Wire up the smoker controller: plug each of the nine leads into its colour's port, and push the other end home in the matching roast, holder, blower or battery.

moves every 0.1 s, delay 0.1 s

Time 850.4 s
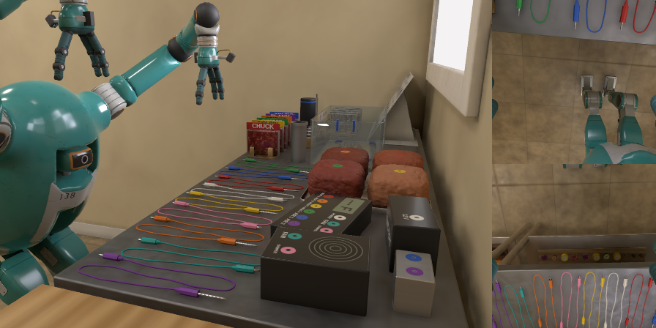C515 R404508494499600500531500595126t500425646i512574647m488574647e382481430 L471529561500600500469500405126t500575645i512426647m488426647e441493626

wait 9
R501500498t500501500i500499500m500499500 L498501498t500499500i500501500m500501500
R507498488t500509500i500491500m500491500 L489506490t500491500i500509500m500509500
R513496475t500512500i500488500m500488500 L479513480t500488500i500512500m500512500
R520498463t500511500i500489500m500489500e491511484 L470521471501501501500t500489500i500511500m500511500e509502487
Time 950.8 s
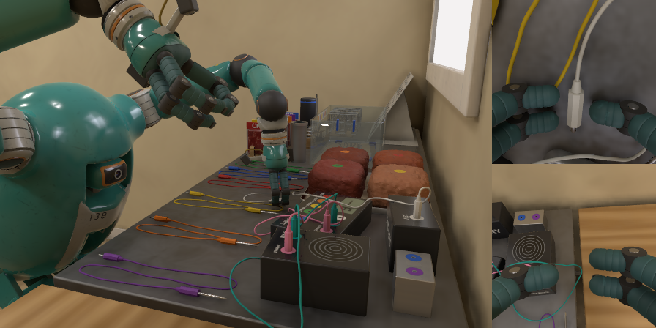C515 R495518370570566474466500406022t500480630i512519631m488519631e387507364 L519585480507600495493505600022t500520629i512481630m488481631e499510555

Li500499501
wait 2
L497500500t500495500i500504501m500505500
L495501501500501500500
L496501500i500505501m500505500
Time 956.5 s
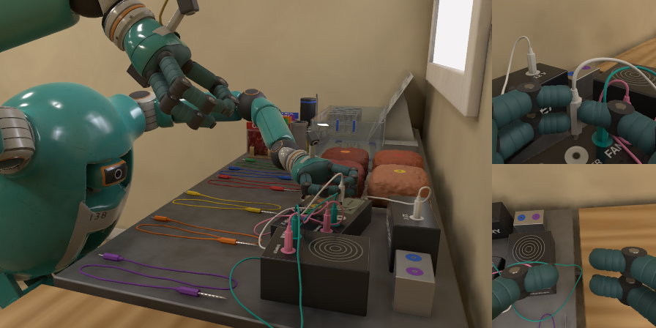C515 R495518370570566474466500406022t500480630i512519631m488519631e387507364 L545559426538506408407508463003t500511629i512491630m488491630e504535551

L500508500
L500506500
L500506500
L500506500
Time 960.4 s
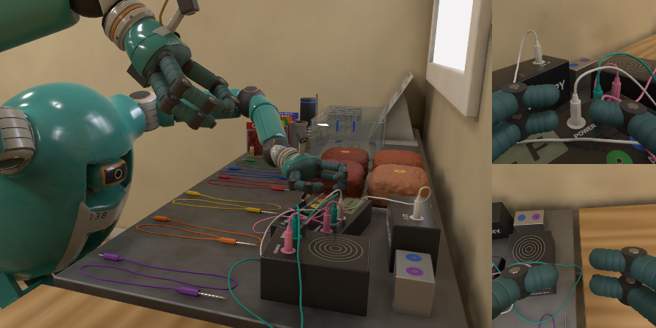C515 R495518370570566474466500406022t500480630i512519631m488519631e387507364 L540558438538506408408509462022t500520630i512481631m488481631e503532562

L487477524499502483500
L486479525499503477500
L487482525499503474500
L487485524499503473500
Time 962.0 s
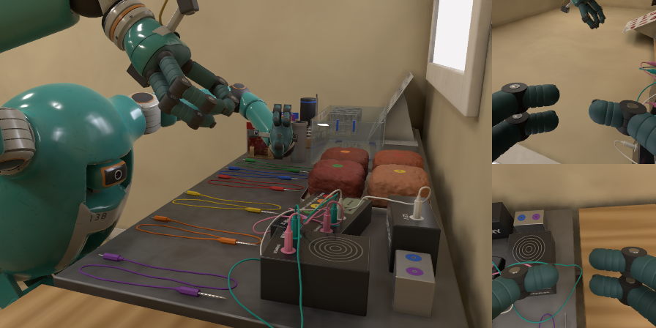C515 R495518370570566474466500406022t500480630i512519631m488519631e388507364 L519538476488462408495593462022t500520630i512481631m488481631e492533591

L491499516494507473500e503500495
L492501517493508473500e502500496
L492501517493509474500e504501493
L492501516494509474500e503499494
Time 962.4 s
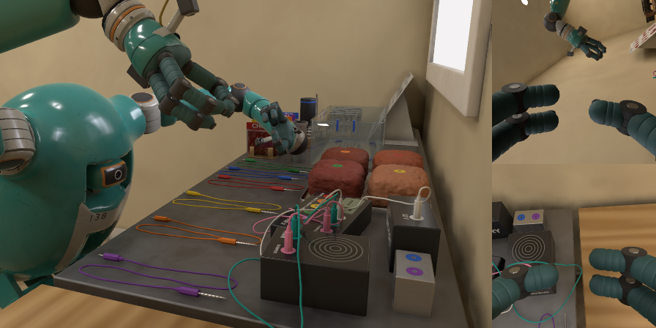C515 R495518369570566474466500406022t500480630i512519631m488519631e388507364 L514538484462464415528583453022t500520630i512481631m488481631e493533590

L492502516494509474500e504497492
L492501516493510474500
L492502515493510474500
L492503515494511475500
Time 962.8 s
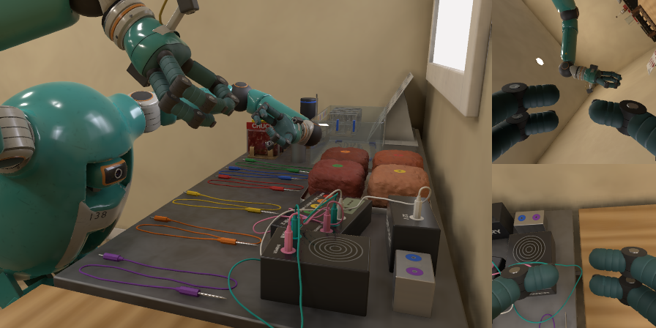C515 R495518370570566474466500406022t500480630i512519631m488519631e387506364 L510538491439477425550562440022t500520630i512481631m488481631e494532587

L491503515494511475500
L491504515494512475500
L491504516495513475500
L491505515495513475500
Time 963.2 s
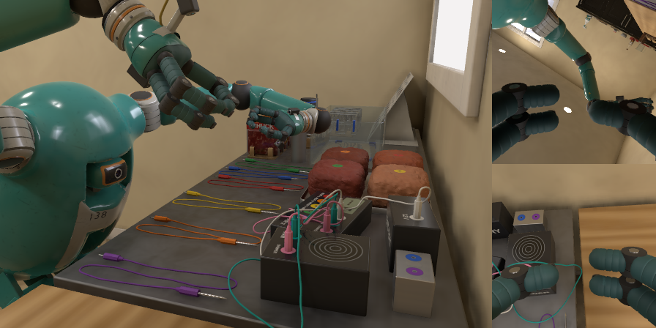C515 R495518370570566474466500406022t500480630i512519631m488519631e387507364 L505541498422498438558534426022t500520630i512481631m488481631e495530584

L491505515495513475500e498487498
L491506515496513475500e497485501
L490506515497514475500
L490507515497514476500
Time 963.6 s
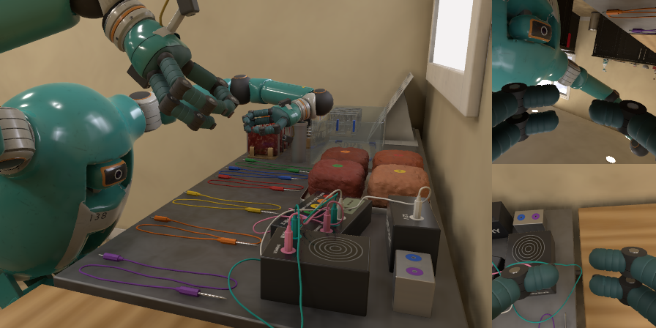C515 R495518369570566474466500406022t500480630i512519631m488519631e388507364 L501544506416526453550507414022t500520630i512481631m488481631e495525584

L490509516498515476500
L490509515498515476500
L489511515499515476500
L489512515500515476500
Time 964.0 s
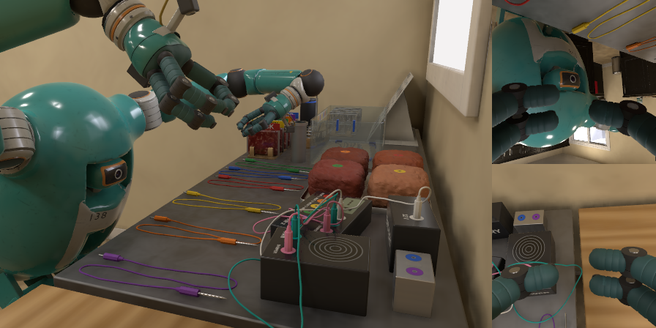C515 R495518370570566474466500406022t500480630i512519631m488519631e387507364 L497548512421552468532491406022t500520630i512481631m488481631e492521587

L489513515500515476500
L489515515501515476500e487488515
L488517515502514476500e487491515
L488520516503514477500e487495516
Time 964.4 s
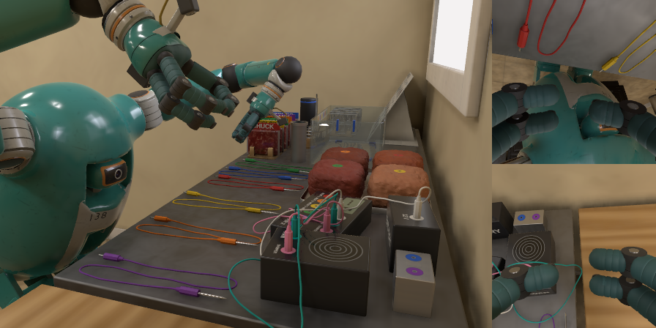C515 R495518370570566474466500406022t500480630i512519631m488519631e387507364 L492555520443581486501484401022t500520630i512481631m488481631e488516592

L488523516504514477500
L489525514504513477500
L490528512504511479500
L492528510504509483500
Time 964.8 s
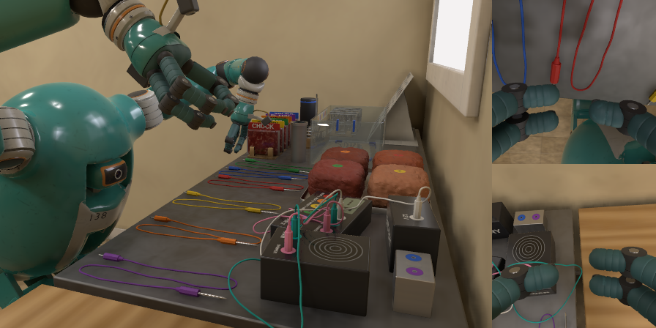C515 R495518370570566474466500406022t500480630i512519631m488519631e387507364 L488564526470595499479492403022t500520630i512481631m488481631e482515599

L494526507503507487500
L497519503502504492500
L499509501501502497500
hold
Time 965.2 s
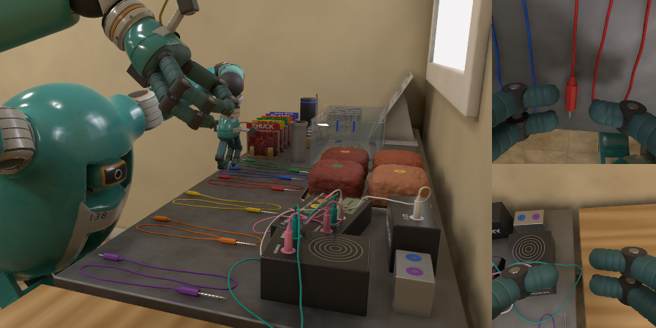C515 R495518370570566474466500406022t500480630i512519631m488519631e387507364 L486576530495600507466505406022t500520630i512481631m488481631e481516601

hold
hold
L499501501
L499503501
L499504501
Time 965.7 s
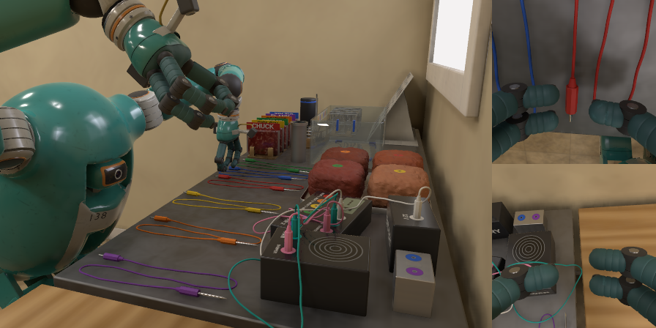C515 R495518370570566474466500406022t500480630i512519631m488519631e387507364 L486577530495600507465505406022t500520630i512481631m488481631e481516601

L498505502
L498505502
L499505502
L499505502
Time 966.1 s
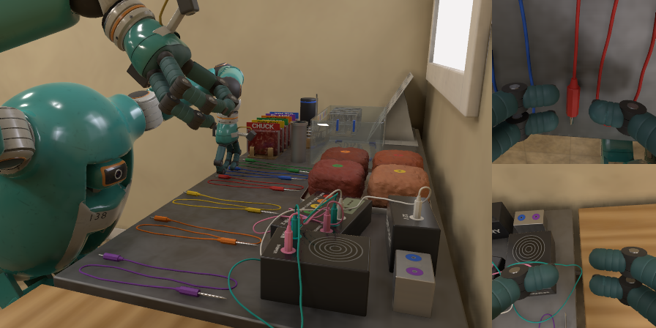C515 R495518370570566474466500406022t500480630i512519631m488519631e387507364 L485580531495600507465505406022t500520630i512481631m488481631e481517602

L498505502
L499505501
L500505500
L500505500
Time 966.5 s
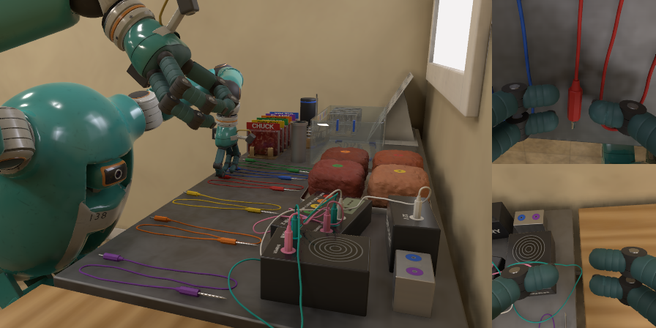C515 R495518370570566474466500406022t500480630i512519631m488519631e387507364 L485582532495600507465505406022t500520630i512481631m488481631e480517602

L500505500
L500504500
L500504500
L500504500
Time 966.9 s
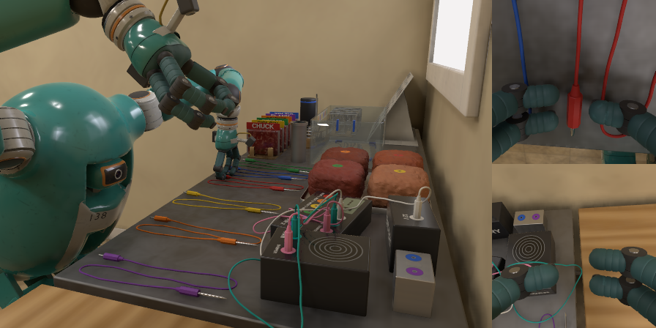C515 R495518370570566474466500406022t500480630i512519631m488519631e387507364 L485584532495600507465505406022t500520630i512481631m488481631e481518602

L500505500
L500505500
L500499500
hold
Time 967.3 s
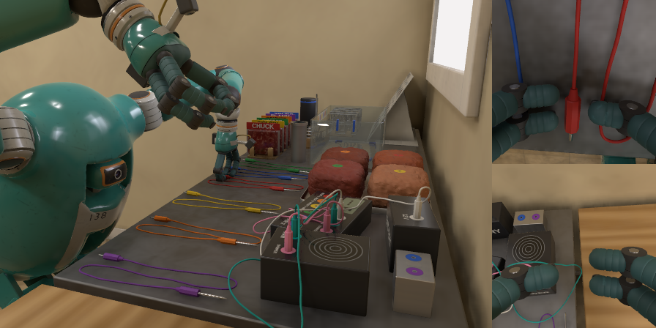C515 R495518369570566474466500406022t500480630i512519631m488519631e387507364 L484585531495600507465505406021t500519628i512481631m488481631e481519602

Lt500501501
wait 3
L501501501t500495500i500505500m500505500
L502501501
L502501500501500500500i500505500m500505500
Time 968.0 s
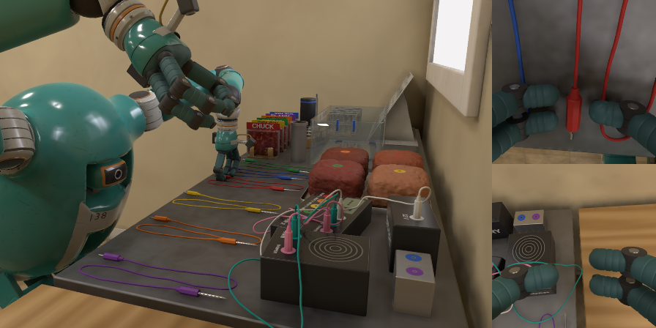C515 R495518370570566474466500406022t500480630i512519631m488519631e387507364 L485585532495600507465505406021t500519629i512482631m488481631e481519602

Lt500497500i500505500m500505500
Li500505500m500505500
Lt500498501i500505500m500505500
Lt500497501i500505500m500505500
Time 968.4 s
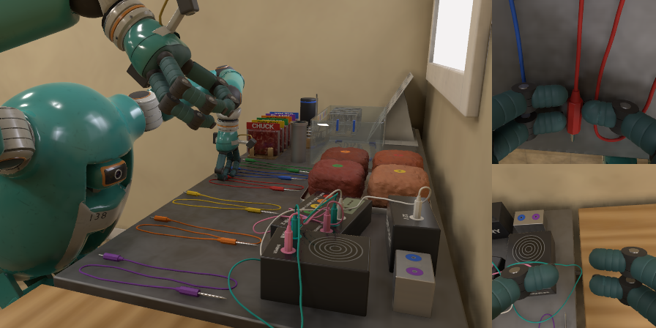C515 R495518369570566474466500406022t500480630i512519631m488519631e387507364 L485585532495600508465506406010t500514629i512488631m488488631e481519602

Lt500501501i500505500m500501500
Lt500500499i500501499m500501499
Lt500497498i500503498m500504498
Lt500495498i500503498
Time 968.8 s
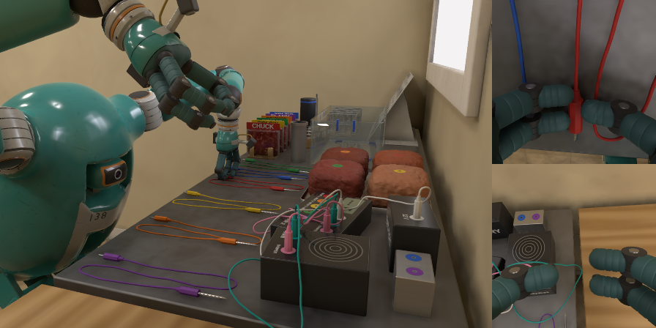C515 R495518370570566474466500406022t500480630i512519631m488519631e387507364 L485585532495600508465506406006t500514630i512491632m488490631e481519602

Lt500495498i500504498m500505498
L500498500t500497499i500503499m500503499
L502486497t500497499
L507471491
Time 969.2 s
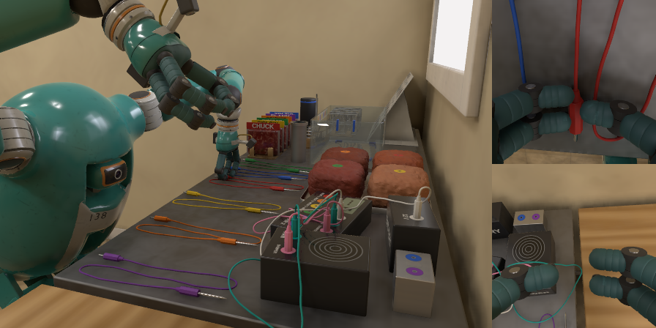C515 R495518369570566474466500406022t500480630i512519631m488519631e387507364 L485585532495600508465506406005t500513629i512492631m488491631e481519602

L514462482
L521459473499501500500
L525462466496503503500
L527468465492505506500e514492474
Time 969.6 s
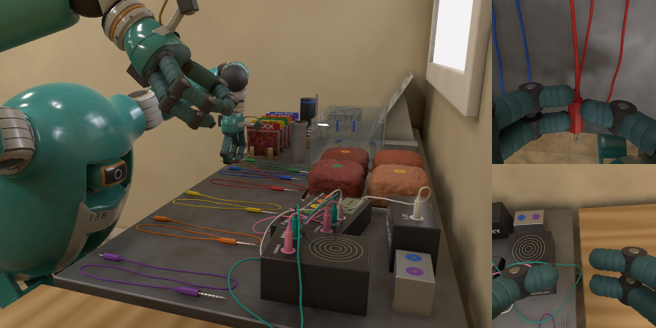C515 R495518370570566474466500406022t500480630i512519631m488519631e387507364 L491569524495600507464505407005t500513629i512492631m488491631e486515595

L524477470486508509500e507498488
L520484477481511511500
L518489481478511511500
L516491483476510511500
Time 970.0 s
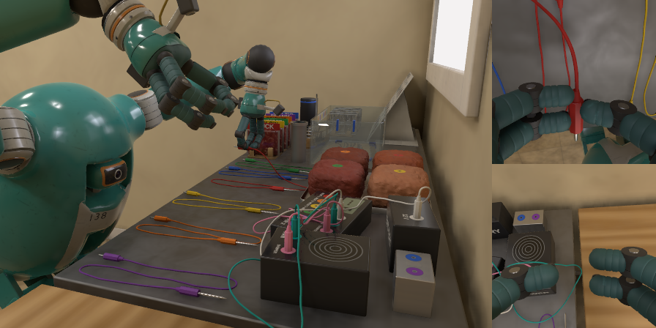C515 R495518369570566474466500406022t500480630i512519631m488519631e388507364 L500559511484598492456486411005t500513629i512492631m488491631e490515588

L515493484475508510500
L514494485474507509500
L513495485473504507500
L512496486472501505500
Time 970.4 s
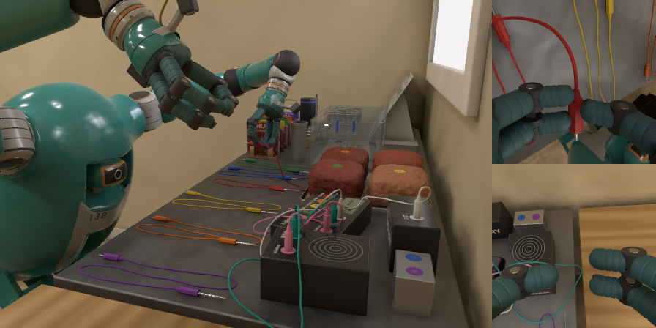C515 R495518370570566474466500406022t500480630i512519631m488519631e387507364 L507554502464583457450444434005t500513629i512492631m488491631e490521590

L511497487472499503500
L511497487472496501500e491512516
L510497487473491499500e488510519
L509498487475487497500
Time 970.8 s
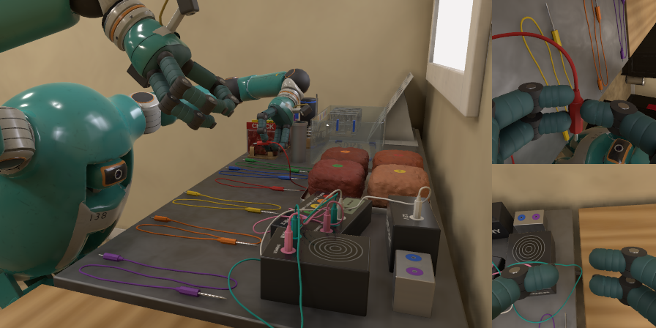C515 R495518370570566474466500406022t500480630i512519631m488519631e388507364 L513552496461556427453420463005t500513629i512492631m488491631e488528596

L508498487478484493500
L509498486481481490500
L509498486486479488500
L508498486490478488500
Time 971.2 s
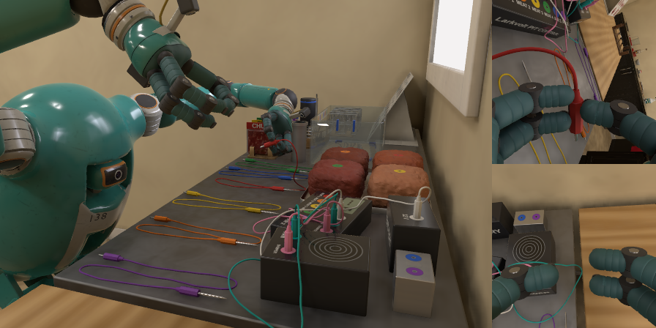C515 R495518370570566474466500406022t500480630i512519631m488519631e388507364 L517550489486530406451415480005t500513629i512492631m488491631e481532605

L506498489494482490500
L505499493498488493500
L505499494500490494500
L504499494499490494500
